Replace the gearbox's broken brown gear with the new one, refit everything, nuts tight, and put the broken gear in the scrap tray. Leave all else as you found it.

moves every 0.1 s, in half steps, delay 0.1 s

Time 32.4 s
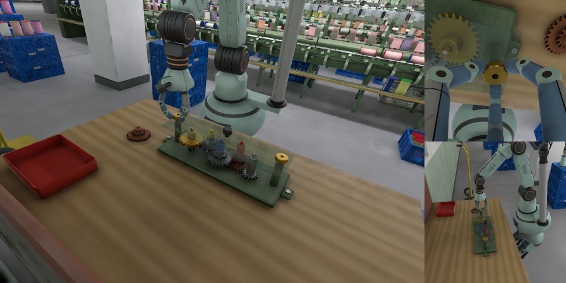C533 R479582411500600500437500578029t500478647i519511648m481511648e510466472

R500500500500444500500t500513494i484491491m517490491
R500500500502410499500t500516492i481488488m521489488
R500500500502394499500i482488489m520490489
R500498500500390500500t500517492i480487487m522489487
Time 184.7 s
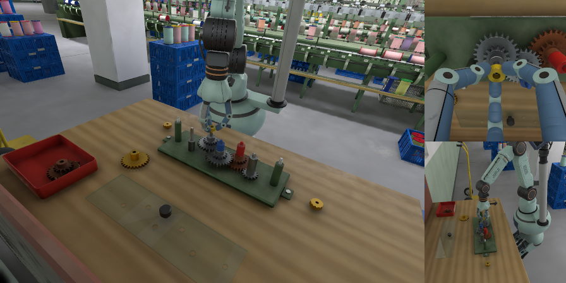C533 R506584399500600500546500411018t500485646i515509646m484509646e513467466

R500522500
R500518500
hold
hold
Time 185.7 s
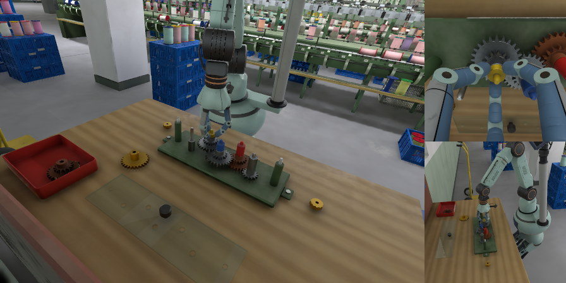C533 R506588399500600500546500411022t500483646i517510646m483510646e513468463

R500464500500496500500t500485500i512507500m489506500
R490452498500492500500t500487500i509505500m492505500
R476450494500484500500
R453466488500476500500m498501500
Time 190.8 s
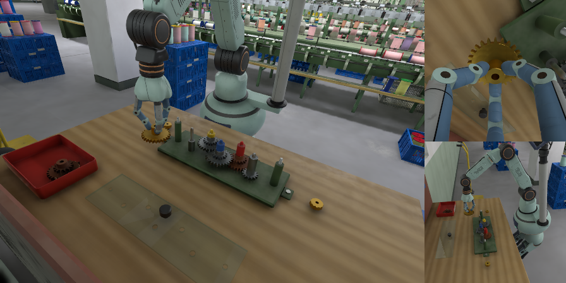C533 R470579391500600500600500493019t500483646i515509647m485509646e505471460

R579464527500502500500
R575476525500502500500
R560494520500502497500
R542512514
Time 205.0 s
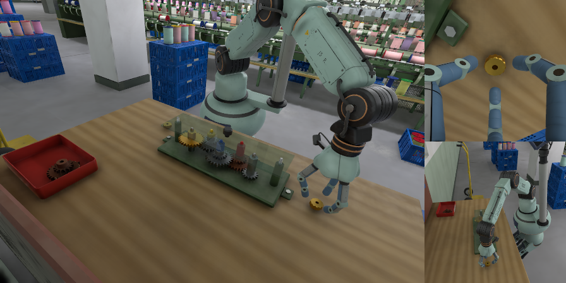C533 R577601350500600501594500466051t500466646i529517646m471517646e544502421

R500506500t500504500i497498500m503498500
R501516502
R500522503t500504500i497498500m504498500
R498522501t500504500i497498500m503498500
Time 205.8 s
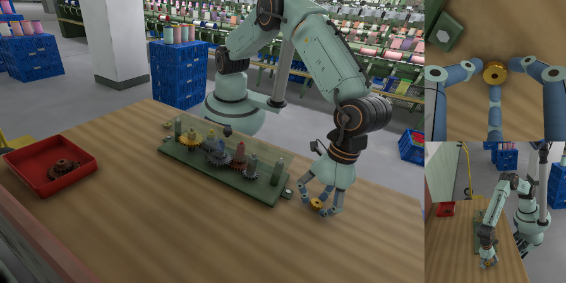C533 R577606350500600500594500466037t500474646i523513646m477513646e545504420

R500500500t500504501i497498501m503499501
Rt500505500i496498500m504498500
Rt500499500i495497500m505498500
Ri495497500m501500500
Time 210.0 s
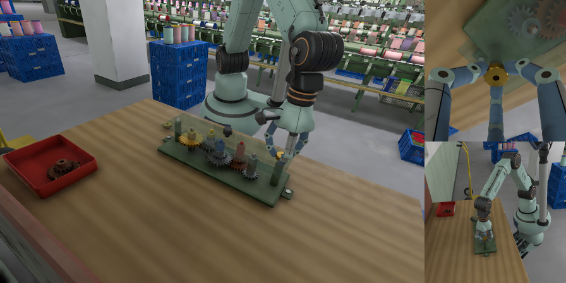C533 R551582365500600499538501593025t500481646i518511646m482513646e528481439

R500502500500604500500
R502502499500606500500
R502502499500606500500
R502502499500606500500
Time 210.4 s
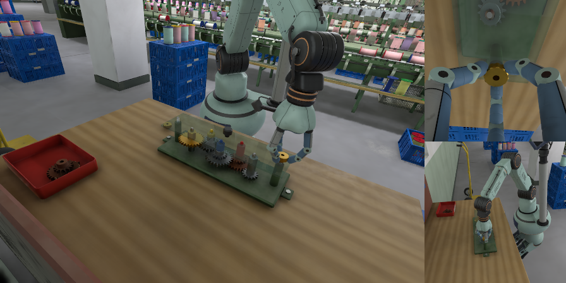C533 R551582365500600500592500538025t500481646i518511646m483513646e528481439

R502502499499608498500
R502502499499606498500
R502502499500606500500i474488485m525484484
R502502496500608500500
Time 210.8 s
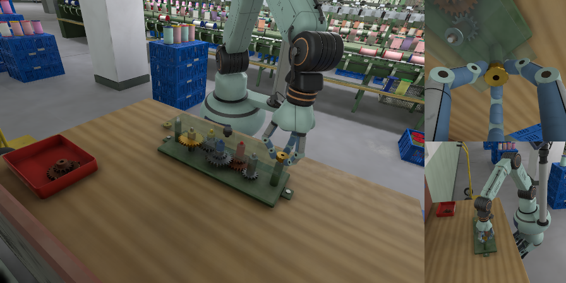C533 R551582365500600500592500460025t500481646i518510646m483512646e528481439

R502502496500606500500
R500502497499606498500
R499502496497608500500
R499502496498606501500
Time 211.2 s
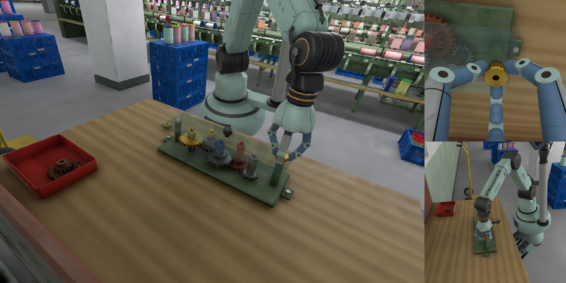C533 R552582366500600500535500406025t500481646i518511646m483512646e528481439

R499502496500608500500
R499502496500608500500
R499502496500606500500
R497502497498606501500
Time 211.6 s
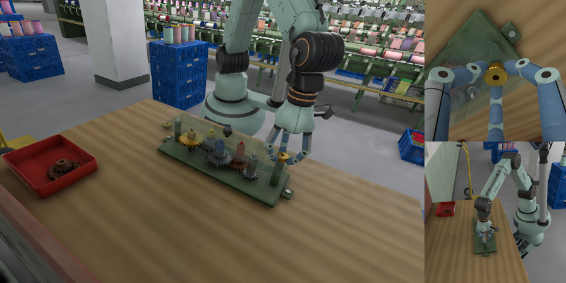C533 R552582365500600501457501410025t500481646i518511646m482512646e529481439

R497502497498606501500
R497502497497604500500
R496502498497604500500
R496502498500608500500
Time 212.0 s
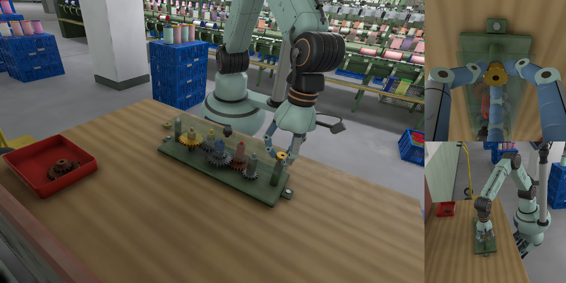C533 R552582365500600500405500468025t500481646i517511646m482512646e528481439

R496502498500606500500
R497502500500606500500
R497502500500606500500
R497502500501608502500
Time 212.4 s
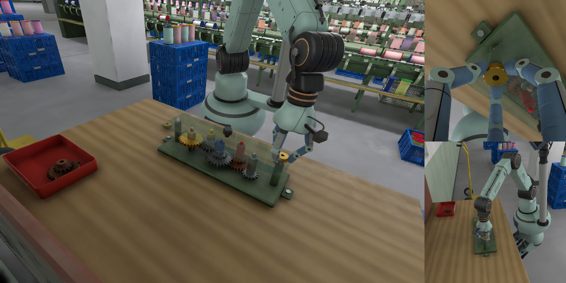C533 R552582365501600500411501546025t500481646i517511646m482512646e528481439

R497502500501598502500
R498502501500562500500
R498502501500524500500
hold
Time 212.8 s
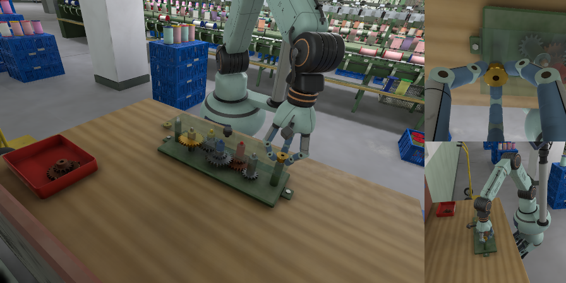C533 R552582365500600500450500587025t500481646i517511646m482512646e528481439

hold
R500500500500500500500
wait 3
R498500501500496500500t501518491i478489488m522487488
R498502501500494500500t500508497i490495496m510494496
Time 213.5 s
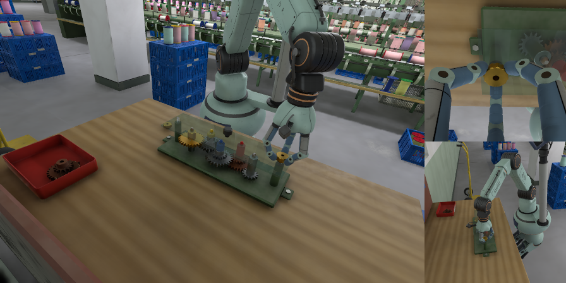C533 R552582365500600500451500587025t500481646i517511646m482512646e528481439

R498502501500492500500t500499500i501500500m500501500
R498502501500484500500t500497500i503501500m498502500
R500502500500448500500t500496500i504502500m497503500
R500502500501410502500t500497500i504502500
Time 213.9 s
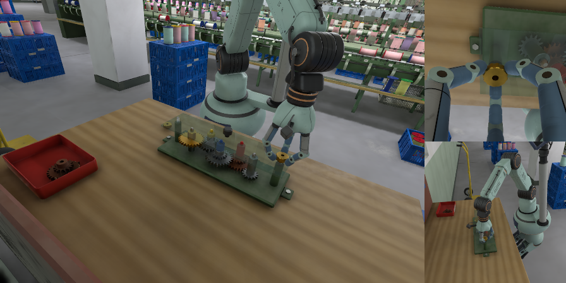C533 R552582365500600500441500581030t500478646i519512646m480513647e528481439

R500500500500394500500
R500498500500390500500t500498500m499500500
R500498500500390500500t500498500i501500500
R501500502500388500500t500498500i501500500m499499500
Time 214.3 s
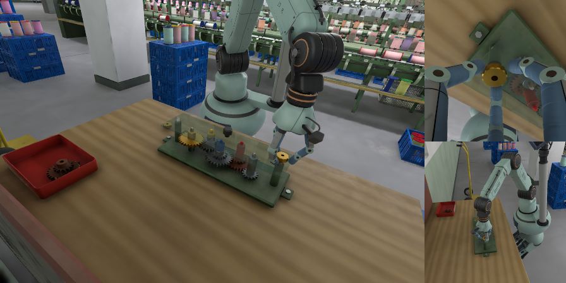C533 R552582365500600500401500515036t500475646i522514646m478515647e528481439

R500500500500388500500
R500500500500390500500t500499500i501500500
R500500500500388500500
R500500500501390502500
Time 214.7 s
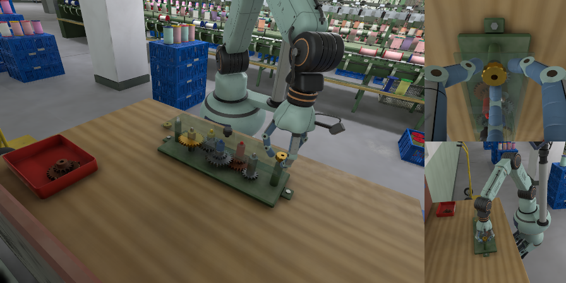C533 R552582365500600500423500436038t500473647i523514646m477514647e528481439

R500500500501390502500
R500500500502390499500
R500498500502392499500
R500498500500390500500
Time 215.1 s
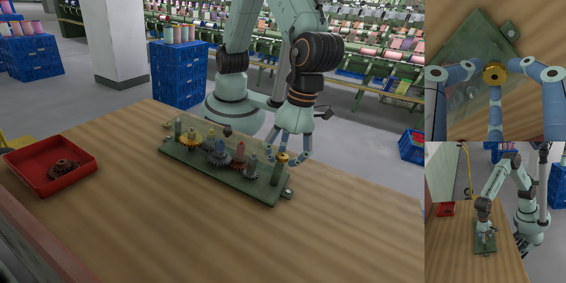C533 R552582365500600500496500400038t500473647i523514646m477514647e528481439

R500500500500390500500
R500500500500390500500
R500500500500388500500
R500500500501390502500
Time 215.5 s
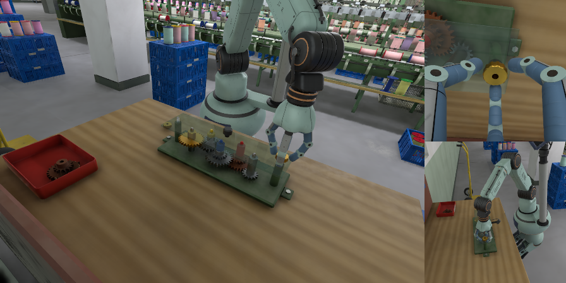C533 R552582365500600500571500430038t500473647i523514646m477514647e528481439

R500500500501390502500
R500500500500390500500
R500500500500388500500
R500500500500390500500
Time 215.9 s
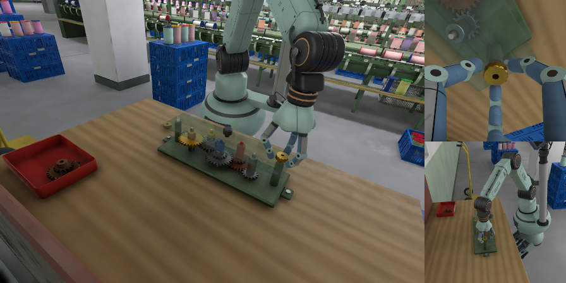C533 R552582365500600500600500506038t500473647i523514646m477514647e528481439

R500500500500390500500
R500498500500390500500
R500498500500390500500
R501500502500388500500
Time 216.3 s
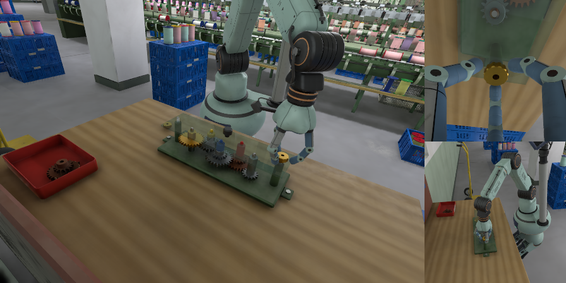C533 R552582365500600500563500578038t500473647i523514646m477514647e528481439

R500500500500388500500
R500500500500396500500
R500500500500436500500
R500500500500476500500
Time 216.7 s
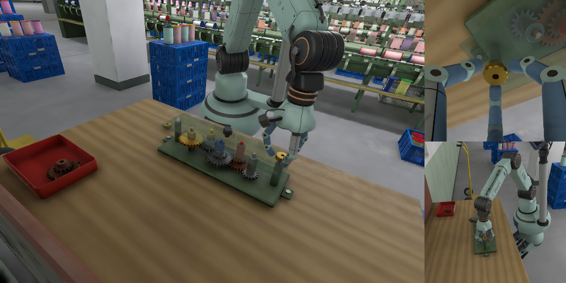C533 R552582365500600500491500600038t500473647i523514646m477514647e528481440

hold
hold
R500500500500502500500t500505500i496497500m504497500
hold
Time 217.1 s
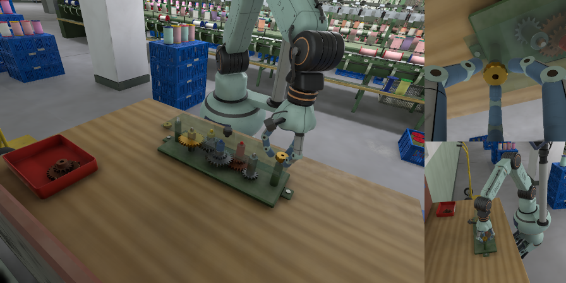C533 R552582365500600500487500599038t500473647i523514646m477514647e528481440

R500500500500504500500t500505500m505497500
R500500500500506500500t500505500i496498500m505497500
R500500500500512500500t500505500i496498500m501500500
R500500500500524500500t500501500i499499500m502499499
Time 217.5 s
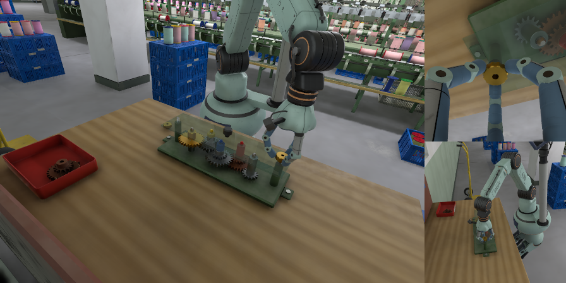C533 R552582365500600500490500600028t500479647i520511647m481511647e528481440

R500500500500558500500t500508496i489494495m512492494
R500502500500590500500t500515492i481490489m520487488
R500502500500604500500t500516492i479489488m521486488
R500500500500608500500t500518491i477488486m522485486
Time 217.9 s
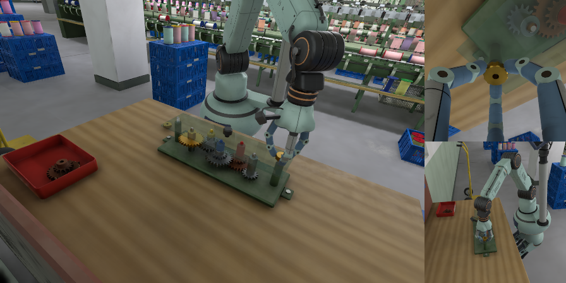C533 R552582365500600500540500592026t500480646i519510646m482511646e528481439

R500500500500608500500t500519490i475487485m524484484
R500500500500610500500t500520489i474487484m525484483
R500498500500612500500
R500498500500608500500
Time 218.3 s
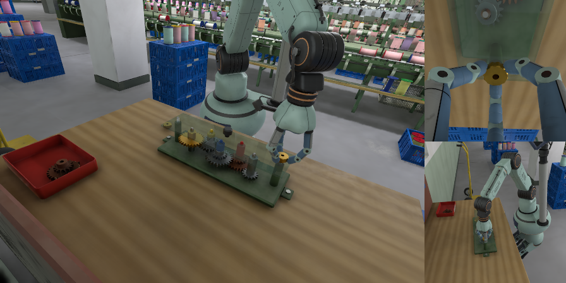C533 R552582365500600500594500533025t500480646i518510646m483511646e528481439

R500498500500610500500
R500498500500608500500
R502498499500608500500
R502498499500608500500
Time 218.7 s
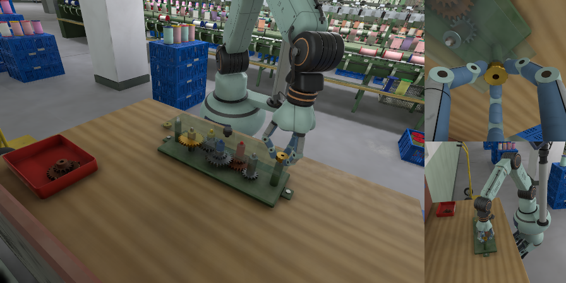C533 R552582365500600500588500453025t500480646i518510646m483511646e528481439

R502498499498608501500
R502498499498610501500
R500498500499608498500i474488484m524483484
R499498498499610498500
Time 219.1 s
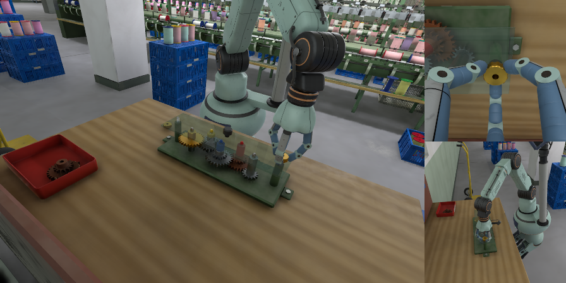C533 R552582365500600500527500404025t500480646i518510646m482511646e528481439

R499498498500610500500
R500498500500608500500
R500498500500608500500
R499498498500610500500
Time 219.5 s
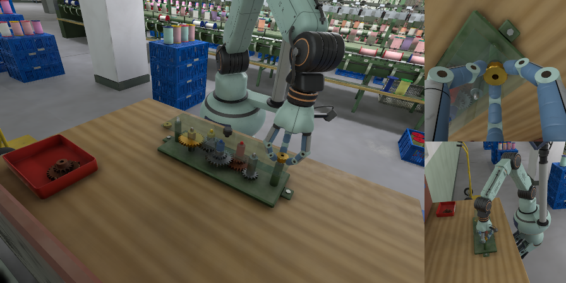C533 R552582365500600500448500415025t500480646i518510646m482510646e528481439

R499498498498612501500
R500498500498610501500
R500498500500608500500
R500498500500608500500
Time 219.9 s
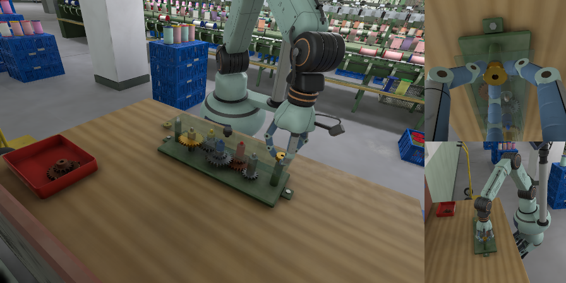C533 R552582365500600500402500481025t500480646i517510646m482510646e528481439

R500498500498610501500
R500498500498608501500
R500498500499608498500
R500498500499600498500
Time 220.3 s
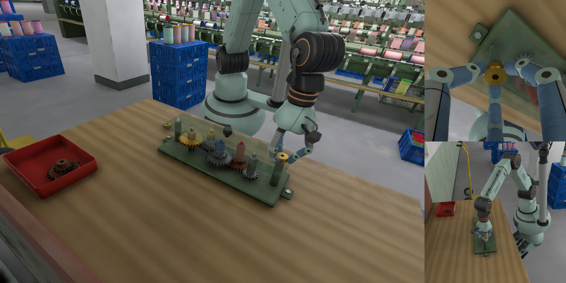C533 R552582365500600500419500559025t500480646i517511646m482510646e528481439

R500498500500564500500
R500498500501522502500i476486485m526485484
Rt500514493i482490490m520489489
Rt500514494i483490491m519489490
